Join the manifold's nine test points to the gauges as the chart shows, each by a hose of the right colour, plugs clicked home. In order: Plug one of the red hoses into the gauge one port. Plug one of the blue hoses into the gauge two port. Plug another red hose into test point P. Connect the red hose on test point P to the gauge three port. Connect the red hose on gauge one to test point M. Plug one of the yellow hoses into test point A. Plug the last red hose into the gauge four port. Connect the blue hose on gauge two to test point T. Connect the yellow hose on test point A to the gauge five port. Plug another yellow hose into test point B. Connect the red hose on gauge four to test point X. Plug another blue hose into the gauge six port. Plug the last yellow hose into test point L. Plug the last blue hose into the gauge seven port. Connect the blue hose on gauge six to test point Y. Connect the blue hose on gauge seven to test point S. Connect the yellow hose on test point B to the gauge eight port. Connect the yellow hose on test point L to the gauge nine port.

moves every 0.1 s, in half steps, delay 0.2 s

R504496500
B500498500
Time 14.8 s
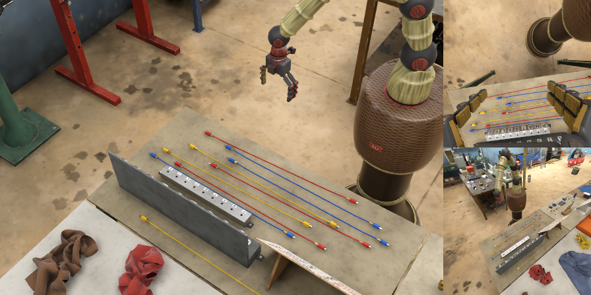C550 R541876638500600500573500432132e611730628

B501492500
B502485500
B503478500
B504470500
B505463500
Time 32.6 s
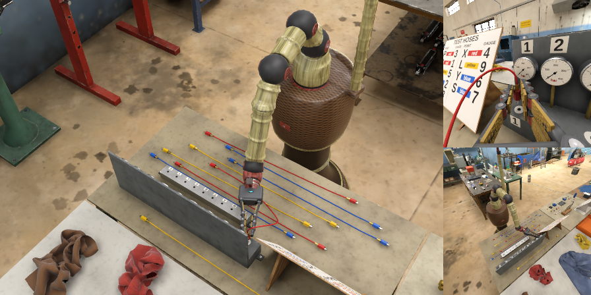C550 R505919499489511401401500511017e535816604

R500506504498500500500
R500504504
R500508504
R500510502
R502510504
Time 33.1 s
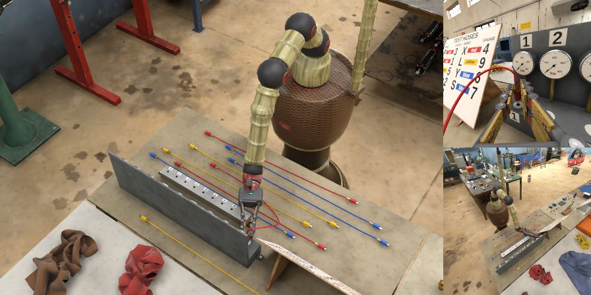C550 R505923500489508401401500511017e534821603

R504514504
R504520504
R504522506
R506524506
R506524506
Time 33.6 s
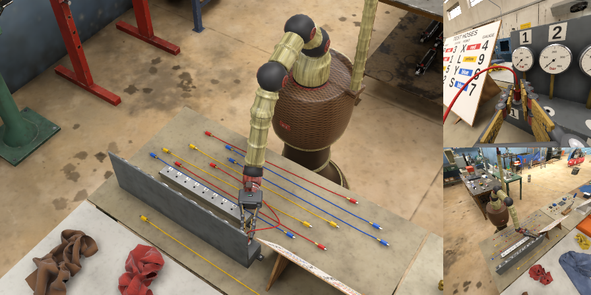C550 R505926500488507401401500512017e533824602

R506524506
hold
R504514506
R504508504
R504502502
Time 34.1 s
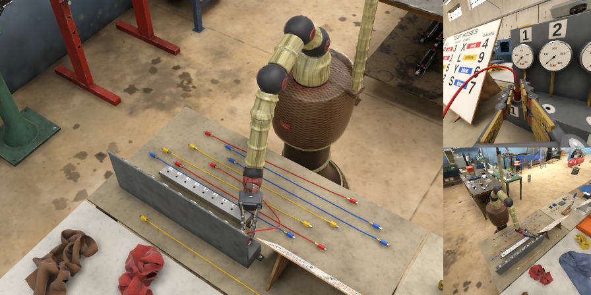C550 R505927500488506401401499512017e533826602

R502496502
R502492502
R502492502
hold
hold
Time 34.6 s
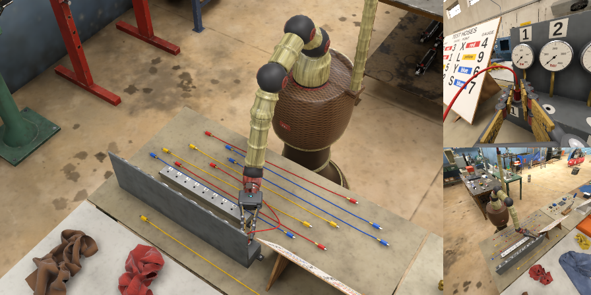C550 R505927500488508401401500512017e534824602

R502492502500498498511
hold
hold
R502492502498500500500
hold
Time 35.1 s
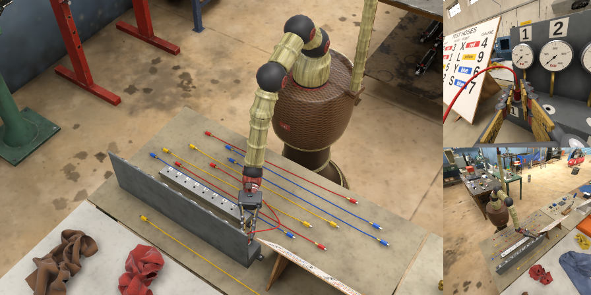C550 R505927500489509401401500511017e533824603

hold
R500496516
R505490542
R512480572504496498500
R520468594508490498500
